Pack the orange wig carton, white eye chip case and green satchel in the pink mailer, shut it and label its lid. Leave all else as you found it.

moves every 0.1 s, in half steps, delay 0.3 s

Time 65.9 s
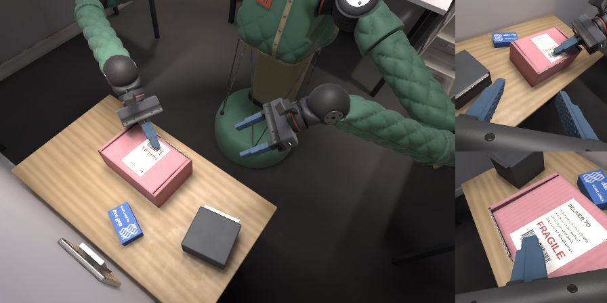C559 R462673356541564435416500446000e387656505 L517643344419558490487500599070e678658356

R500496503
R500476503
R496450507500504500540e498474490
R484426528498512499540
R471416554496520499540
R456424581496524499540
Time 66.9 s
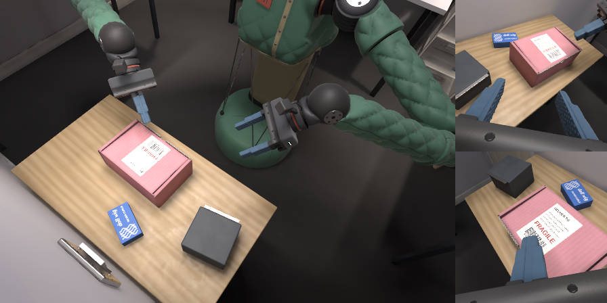C559 R454654370530562428408499461000e382647520 L517643344419557490487500599070e678658356

R444472604496520499530
R447472604496520499500
R448472600497520497500
R460474579497516497500
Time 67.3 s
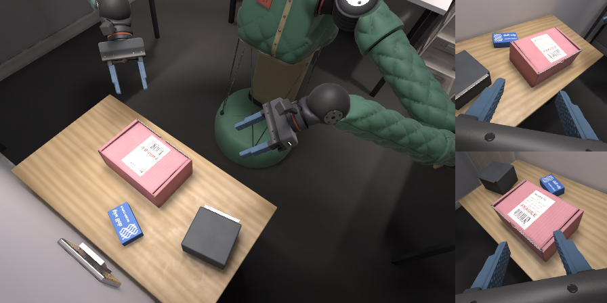C559 R442648390520560422403499474070e380642545 L517643344419557489487500599070e678658357

R471480554498512499500
R485488527
hold
R502498501
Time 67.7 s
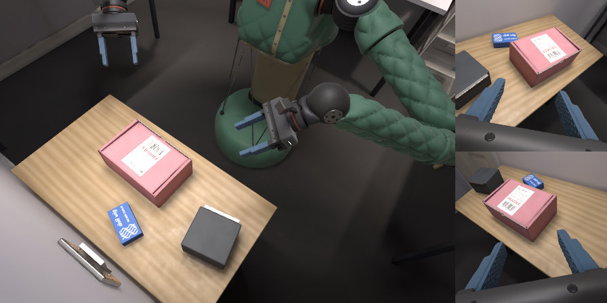C559 R434643407511557419401500486070e382638566 L517643344419558489487500599070e678658356

hold
hold
hold
R500498503
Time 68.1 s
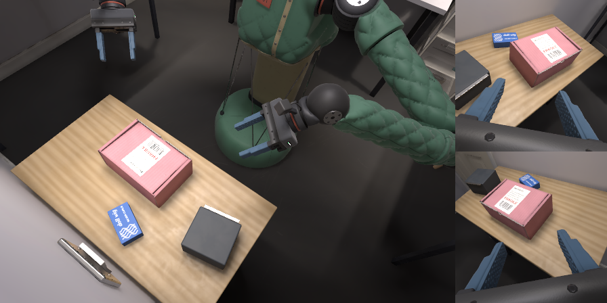C559 R433643408511558419401500487070e382638567 L517643344419558490487500599070e678658356

R499498504
hold
hold
hold
hold
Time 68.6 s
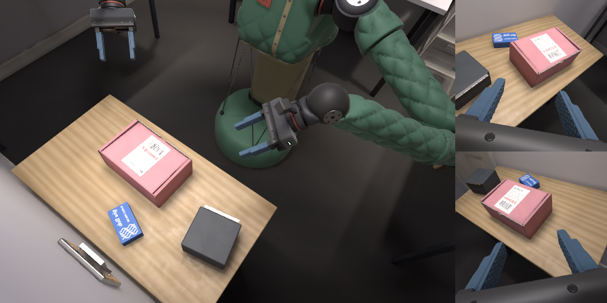C559 R432643408511558419401500487070e382638568 L517643344419558489487500599070e678658356

hold
hold
hold
hold
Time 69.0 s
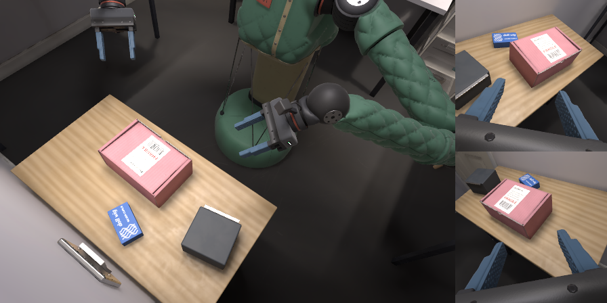C559 R432643408511558419401500487070e382638568 L517643344419558489487500599070e678658356

hold
hold
hold
hold
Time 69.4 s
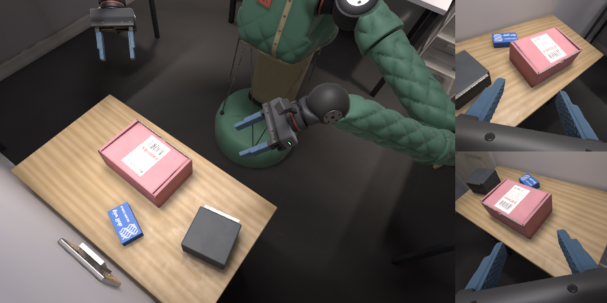C559 R432643408511558419401500487070e382638568 L517643344419558489487500599070e678658356

done
